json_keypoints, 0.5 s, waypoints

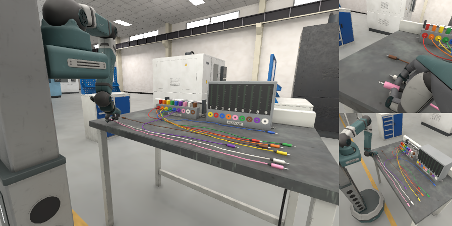R 364 251 16, 5 55 -83, 100 1 7, 0, tips 19 37 105, 18 59 107, 6 45 63. Base. Camera -201 -573 260, 81 56 -20, 57 -82 0
{"arm": {"points": [358.0, 185.5, 116.5, 354.2, 251.4, 15.7, 374.2, 251.5, 17.0], "thumb": [18.5, 37.3, 105.3], "index": [18.2, 59.5, 107.4], "middle": [6.4, 44.9, 62.7]}, "base": [0.0, 0.0, 0.000]}

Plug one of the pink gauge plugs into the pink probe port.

{"arm": {"points": [414.3, 184.8, 172.3, 415.9, 250.6, 71.5, 435.8, 249.2, 72.9], "thumb": [18.7, 39.9, 104.2], "index": [19.3, 56.3, 105.9], "middle": [6.4, 44.7, 63.1]}, "base": [0.2, 0.0, 0.000]}
